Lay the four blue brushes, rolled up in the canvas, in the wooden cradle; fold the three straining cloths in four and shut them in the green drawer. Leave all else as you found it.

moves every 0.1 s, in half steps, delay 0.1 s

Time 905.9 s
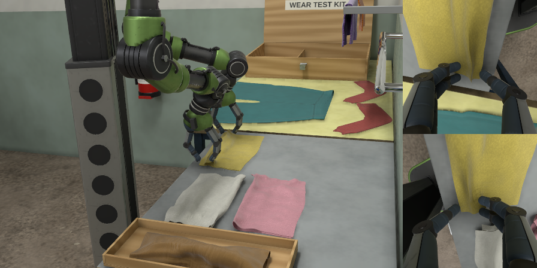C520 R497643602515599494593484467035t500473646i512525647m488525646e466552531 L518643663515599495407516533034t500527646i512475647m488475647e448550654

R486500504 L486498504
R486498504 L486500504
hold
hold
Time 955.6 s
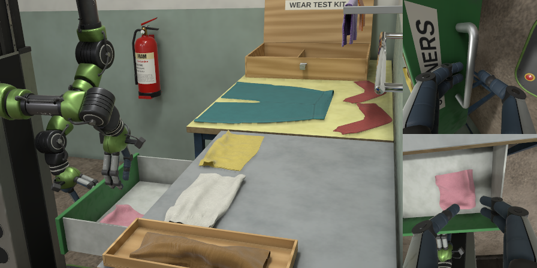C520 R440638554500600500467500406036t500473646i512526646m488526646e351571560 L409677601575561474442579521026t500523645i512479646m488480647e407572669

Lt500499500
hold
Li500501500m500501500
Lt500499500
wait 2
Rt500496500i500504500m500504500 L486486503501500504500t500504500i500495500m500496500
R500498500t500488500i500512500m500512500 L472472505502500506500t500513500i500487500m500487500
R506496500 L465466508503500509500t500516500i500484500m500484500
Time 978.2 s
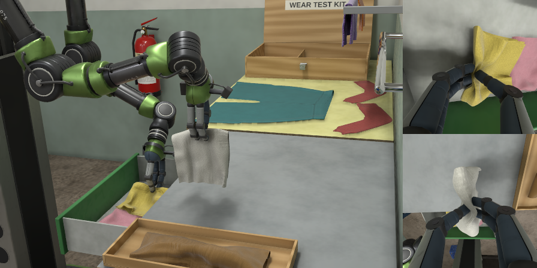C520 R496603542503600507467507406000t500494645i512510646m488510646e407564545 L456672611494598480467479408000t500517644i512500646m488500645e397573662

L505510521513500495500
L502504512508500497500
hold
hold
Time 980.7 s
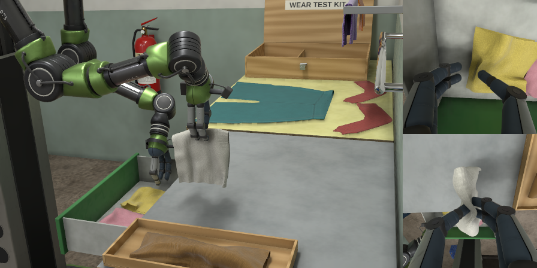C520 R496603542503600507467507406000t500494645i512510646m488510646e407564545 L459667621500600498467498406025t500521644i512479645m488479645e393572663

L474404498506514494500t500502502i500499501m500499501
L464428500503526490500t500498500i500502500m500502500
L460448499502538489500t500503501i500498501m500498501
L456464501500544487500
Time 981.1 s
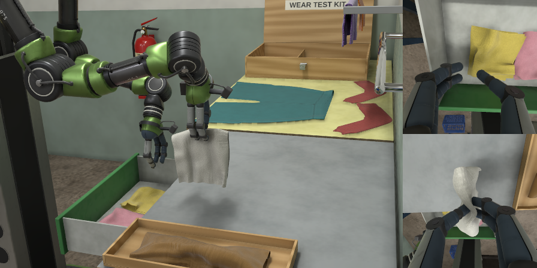C520 R496603542503600507467507406000t500494645i512510646m488510646e407563545 L456652621503600500459502409023t500521645i512480646m488480646e385571667

L453472499500548487500
L449474501499548485500
L449476499501548485500
L447478499501548485500
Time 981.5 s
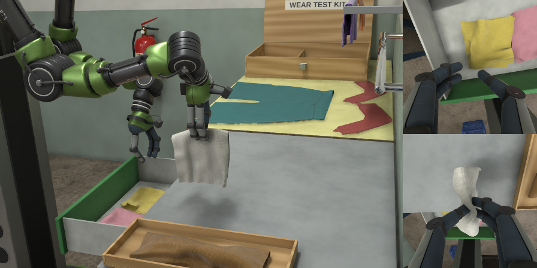C520 R496603542503600507467507406000t500494645i512510646m488510646e407563545 L449648621511599498437506422027t500523645i512479646m488479646e379569671

L446480497502546487500
L446482496502546487500
L445486494501546485500
L444490490502546482500
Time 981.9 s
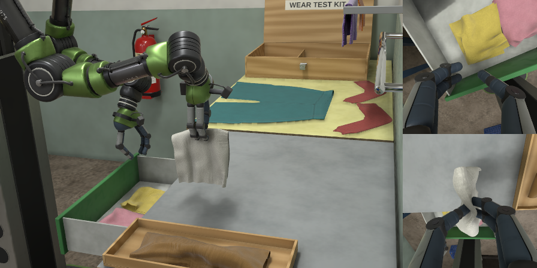C520 R496603542503600507467507406000t500494645i512510646m488510646e407563545 L441644620518598496420512441027t500523645i512478646m488479646e374567677

L438498486506544481500
L436504480509544478500
L435508476509542478500
L435510476509544476500
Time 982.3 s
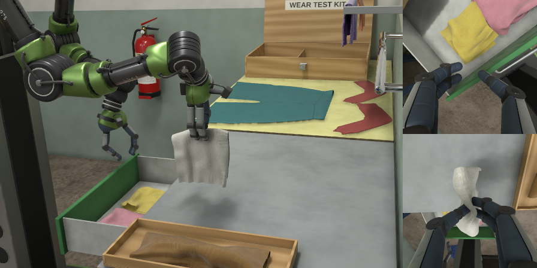C520 R496603542503600507467507406000t500494645i512510646m488510646e407563545 L431644618527596494410523462027t500523645i512478646m488479646e375564688

L435512476509542476500
L432512475509542476500
L432514475509542478500
L432512475509542478500
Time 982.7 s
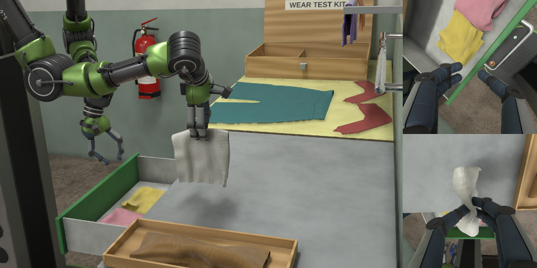C520 R496603542503600507467507406000t500494645i512510646m488510646e407563545 L422646614539592491408537485027t500523645i512478646m488479646e387563698

L434514474509542478500
L438512475508540480500
L444510479509536482500
L454508484507530485500
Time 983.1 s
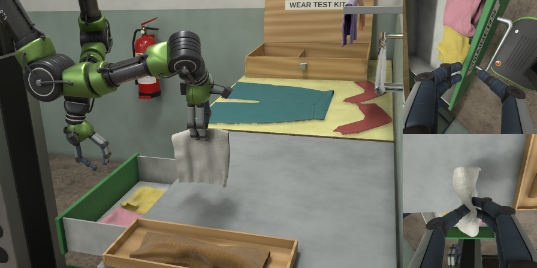C520 R496603542503600507467507406000t500494645i512510646m488510646e407563545 L412648610547587486413548508027t500523645i512478646m488479646e403565699

L464506489504522488500
L478504493
L489502498501506497500
hold
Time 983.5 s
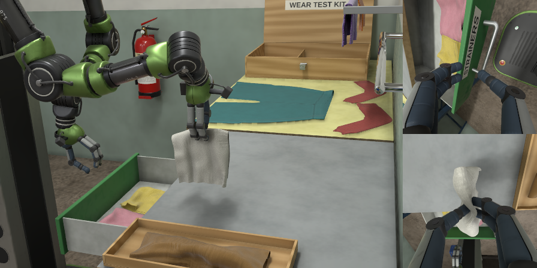C520 R496603542503600507467507406000t500494645i512510646m488510646e407563545 L407649608551584483418553519027t500523645i512478646m488479646e410566694

hold
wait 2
R487500511502500499500
R474500524
R457500542504500499500
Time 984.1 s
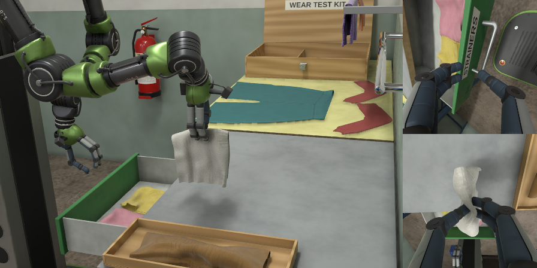C520 R496603542503600507467507406000t500494645i512510646m488510646e407564545 L407649608550585483418553520027t500523645i512478646m488479646e410566694

R447500554504500499500
R439500561506500498500
R436500565506500498500
R434502565506500498500
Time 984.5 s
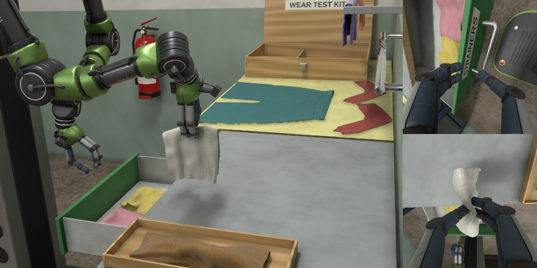C520 R489604550503600509467509406000t500494645i512510646m488510646e399567548 L407649608550585483418553520027t500523645i512478646m488479646e410566694

R433502563506500498500
R434502565506500498500
R434502565506500500500
R434500565506500500500
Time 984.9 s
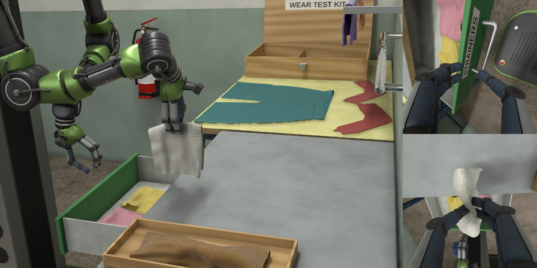C520 R479604560505599512467512406000t500494645i512510646m488510646e388571552 L407649608550585483418553520027t500523645i512478646m488479646e410566694

R434500565508500497500
R434500565
R434502565506500498500
R436502565506498498500
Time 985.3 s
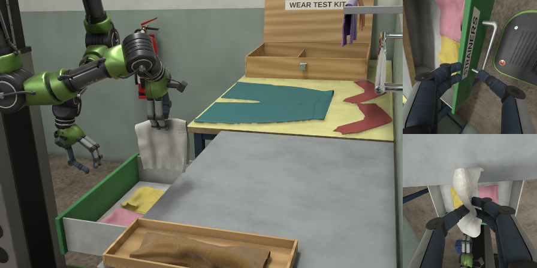C520 R469604571505599515467516407000t500494645i512510646m488510646e376572554 L407649608550585483418553520027t500523645i512478646m488479646e410566694

R436504565508500499500
R441508567508500497500
R448514571508500497500
R460524575509500497500
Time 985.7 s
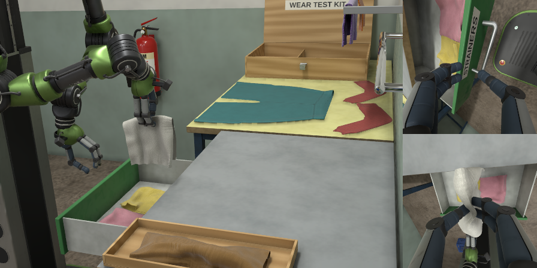C520 R459605581506598518467519407000t500494645i512510646m488510646e365573555 L407649608550585483418553520027t500523645i512478646m488479646e410566694

R474534577511500496500
R488542576513500495500
R498546575515500495500
R505550575515500495500
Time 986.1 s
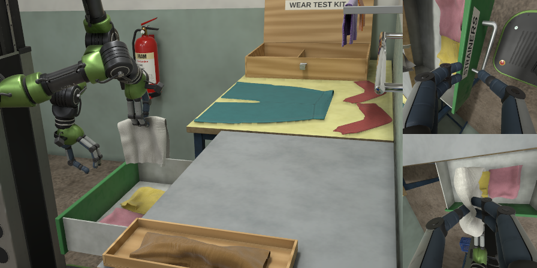C520 R454610593508597523468524409000t500494645i512510646m488510646e359573555 L407649608550585483418553520027t500523645i512478646m488479646e410566694

R507552574515500495500
R505556570515500495500
R504560560515500495500
R499570540517500494500
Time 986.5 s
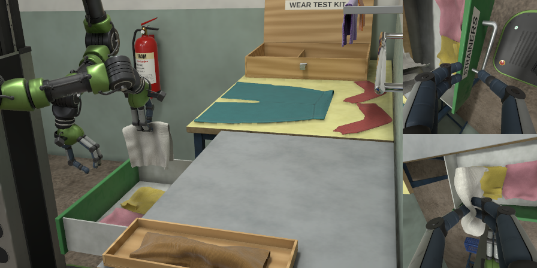C520 R455618605510595530469532411000t500494645i512510646m488510646e359573554 L407649608550585483418553520027t500523645i512478646m488479646e410566694

R493578517521500493500
R489582491523500492500
R483580470521500493500
R481576456516500492500
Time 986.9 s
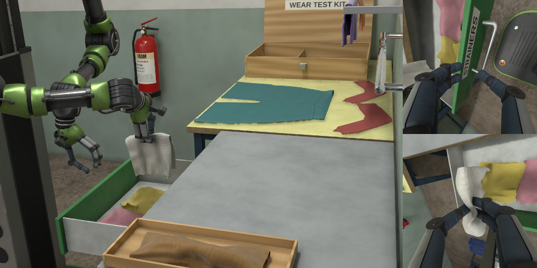C520 R455629610513591540470542414000t500494645i512510646m488510646e359573554 L407649608550585483418553520027t500523645i512478646m488479646e410566694

R480572448
R478568444
R478566442
R477564440498500501500
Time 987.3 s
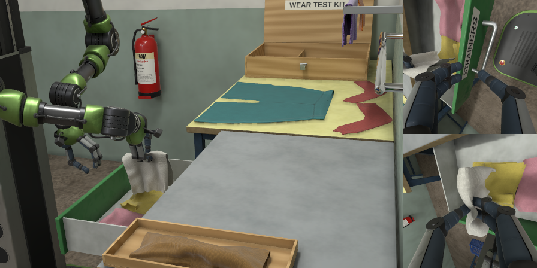C520 R452641603516587546471549418000t500494645i512510646m488510646e357572554 L407649608550585483418553520027t500523645i512478646m488479646e410566694

R477562438496500501500
R476560436492500503500
R476558436489500504500
R475556435483500506500
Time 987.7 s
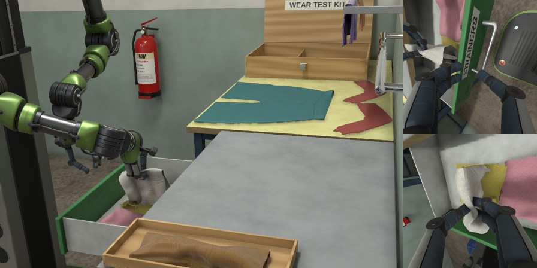C520 R448651593516588545471548417000t500494645i512510646m488510646e357572556 L407649608550585483418553520027t500523645i512478646m488479646e410566694

R475556435479500507500
R475554435475500509500
R475552435472500510500
R477544438470500510500
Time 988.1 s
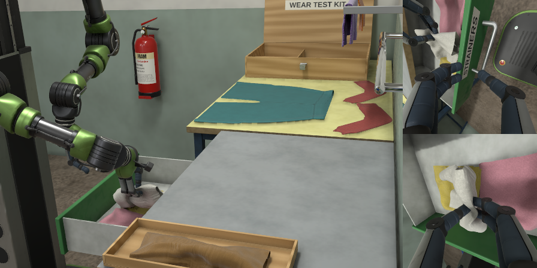C520 R445661582513592537470539413000t500494645i512510646m488510646e359572557 L407649608550585483418553520027t500523645i512478646m488479646e410566694

R478538442470500510500
R482528453474500509500
R486522465479500507500
R493512479
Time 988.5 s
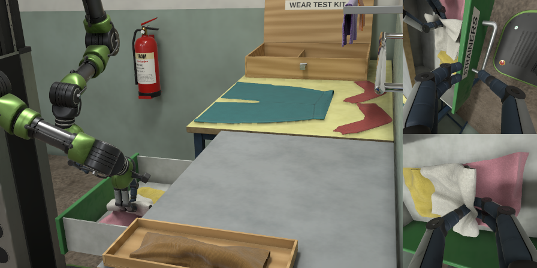C520 R441667573508597522468523408000t500494645i512510646m488510646e359573557 L407649608550585483418553520027t500523645i512478646m488479646e410566694

hold
hold
R497500499
hold
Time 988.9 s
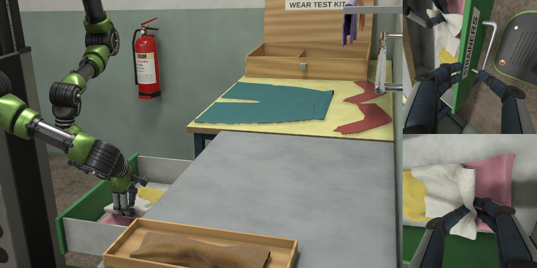C520 R440669570506598517468518407000t500494645i512510646m488510646e359573557 L407649608550585483418553520027t500523645i512478646m488479646e410566694

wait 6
R499500496496500501500t500517490i500486493m500487494
R497502491494500502500t500502497i500499498m500499498
R495502487492500503500t500484500i500513500m500513500
R493502486492502503500t500478501i500518501m500518501
R493500486491502503500t500478502i500517501m500518501
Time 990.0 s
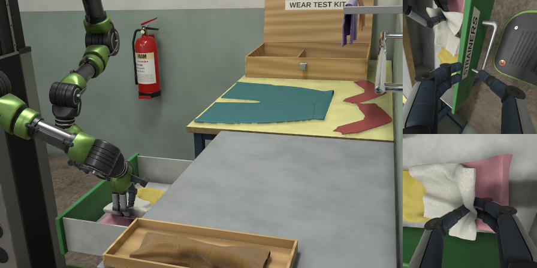C520 R440669569505599514468515407004t500491644i512512645m488512645e359573557 L407649608550585483418553520027t500523645i512478646m488479646e410566694

R493500486t500489501m500509501
R495500485492500503500i500503500
R495500485492500503500
R495500485492500503500
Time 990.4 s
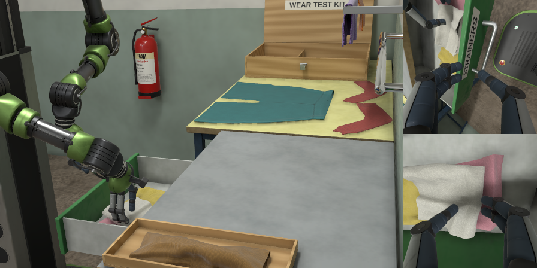C520 R439670566503599510467511406040t500471645i512528647m488528647e358572557 L407649608550585483418553520027t500523645i512478646m488479646e410566694

R493498486494500502500
hold
hold
hold
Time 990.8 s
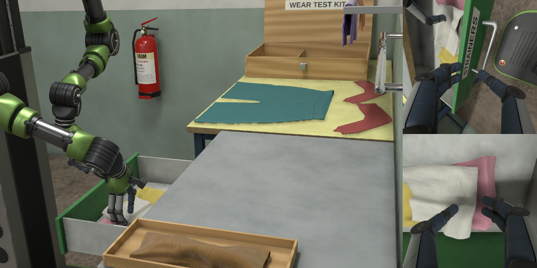C520 R438670564502600507467507406040t500471646i512528647m488528647e357572557 L407649608550585483418553520027t500523645i512478646m488479646e410566694

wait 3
R499500498
hold
hold
R500500500
hold
R500500500
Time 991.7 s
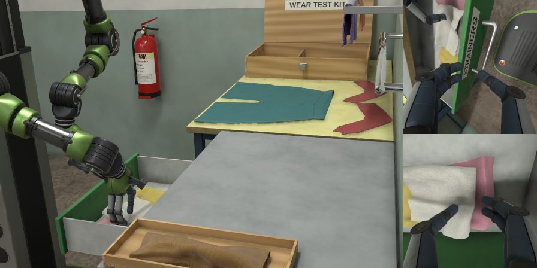C520 R438670563502600507467507406040t500471646i512528647m488528647e358572557 L407649608550585483418553520027t500523645i512478646m488479646e410566694

hold
R500496500
R499482498498500501500
R497464497494500502500
R495442493492498503500
R494424489491498503500
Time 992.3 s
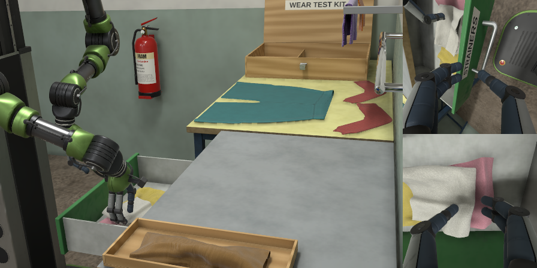C520 R438668563502600506467506406040t500471646i512528647m488528647e357572557 L407649608550585483418553520027t500523645i512478646m488479646e410566694

R491414480491498503500
R488412472492498503500
R484418459494496502500
R480422448
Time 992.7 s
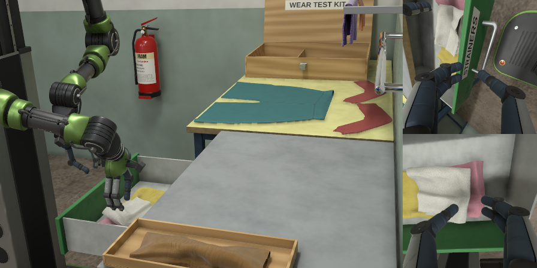C520 R437655560500600501468501405040t500471646i512528647m488528647e351571558 L407649608550585483418553520027t500523645i512478646m488479646e410566694

R477430438498494501500
R475434435498494501500
R476436432500492500500
R475438433500492500500
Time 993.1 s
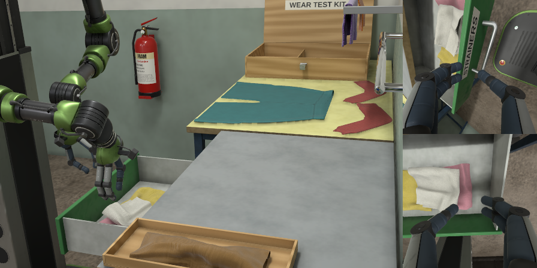C520 R434643551500600500470500405040t500471646i512528647m488528647e349571562 L407649608550585483418553520027t500523645i512478646m488479646e410566694

R476440436
R478448444499494503500
R482458455
R488468466499496503500
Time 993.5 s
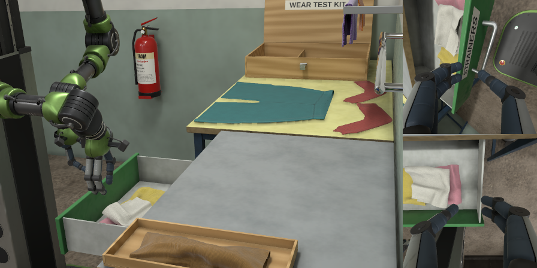C520 R430634541501600500474500403040t500471646i512528647m488528647e350571565 L407649608550585483418553520027t500523645i512478646m488479646e410566694

R492480477
hold
hold
hold
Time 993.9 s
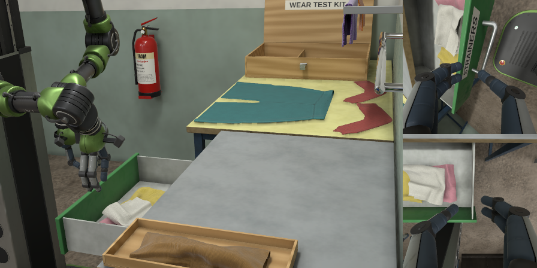C520 R429630537500600500475500403040t500471646i512528647m488528647e352571565 L407649608550585483418553520027t500523645i512478646m488479646e410566694

hold
L495508498501502496500
L492518494499502492500
L487534492497504486500
L484544491499504484500
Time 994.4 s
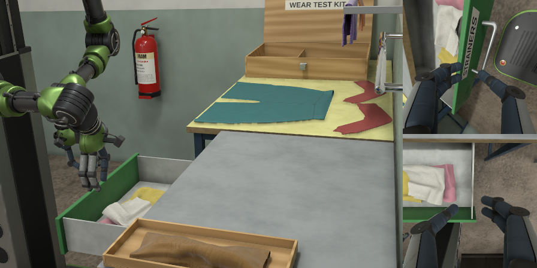C520 R429630537500600500475500403040t500471646i512528647m488528647e352571565 L406650607552584482419554520027t500523645i512478646m488479646e410567693

L484550491497506480500
L482552489497506480500
L482554489497506478500
L481554488497506480500
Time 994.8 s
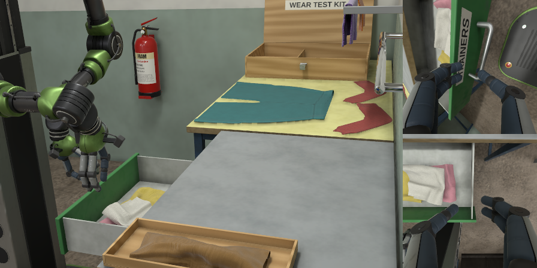C520 R429630537499600500475500403040t500471646i512528647m488528647e352571565 L404657606560578480425563522027t500523645i512478646m488479646e413568687

L485554488497506480500
L490554489497504480500
L498554488495504480500
L508550487494502483500
